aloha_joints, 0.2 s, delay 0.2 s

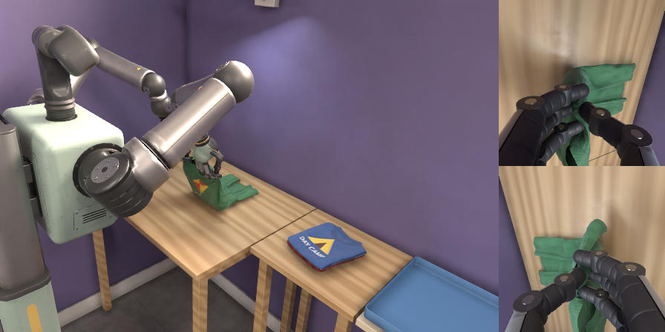R joints 124 7 -114 109 -65 2 10, 537 7 182, 41 0 -91, -91 -1 -41, 0, tips 0 -4 143, 23 0 144, 0 12 148, -23 2 144. L joints 126 40 -120 124 -67 -4 -9, 540 189 182, 41 0 -91, 91 0 41, 0, tips 0 5 143, 23 -2 144, 0 -13 148, -23 -3 144. Torso joints 675. Base. Camera -242 -913 788, 65 63 -43, 71 -70 6
[2.205, 0.699, -2.087, 2.162, -1.171, -0.071, -0.161, 0.00, 0.000, 0.005, 0.143, 0.023, -0.002, 0.144, 0.000, -0.013, 0.148, -0.023, -0.003, 0.144, 2.172, 0.124, -1.992, 1.907, -1.142, 0.034, 0.178, 0.00, 0.000, -0.004, 0.143, 0.023, 0.000, 0.144, 0.000, 0.012, 0.148, -0.023, 0.002, 0.144, 0.675, 0.000, 0.000, 0.000]

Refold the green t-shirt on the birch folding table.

[2.130, 0.712, -2.109, 2.239, -1.163, -0.085, -0.106, 0.00, 0.000, -0.002, 0.139, 0.023, -0.002, 0.144, 0.000, -0.002, 0.144, -0.023, -0.002, 0.144, 2.096, 0.115, -2.000, 1.978, -1.121, 0.032, 0.250, 0.00, 0.000, 0.003, 0.140, 0.023, 0.001, 0.144, 0.000, 0.001, 0.144, -0.023, 0.001, 0.144, 0.676, 0.000, 0.000, 0.000]
